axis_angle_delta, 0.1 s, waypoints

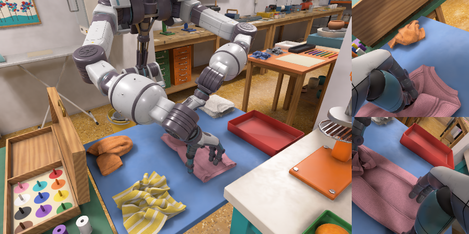R 851 -236 30, 0 -7 -100, 1 100 -7, 82, tips 21 7 153, 30 109 155, 6 109 155. L 660 -181 45, -1 0 -100, 13 99 0, 0, tips 12 -61 148, 31 -61 153, 6 -72 157. Base. Camera 1302 -621 585, -73 46 -51, 55 83 -5

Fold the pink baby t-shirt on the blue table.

right position: 0.0 -0.1 -0.1; gripper: 8.3; thumb: 0.0 0.0 0.0; index: 0.0 0.0 0.0; middle: 0.0 0.0 0.0
left rotation: -0.03 -0.20 -0.98 0.4; thumb: 1.3 -2.2 -1.1; index: -0.3 1.7 -0.9; middle: 0.1 1.8 -0.8
base: 0.0 0.0 0.0
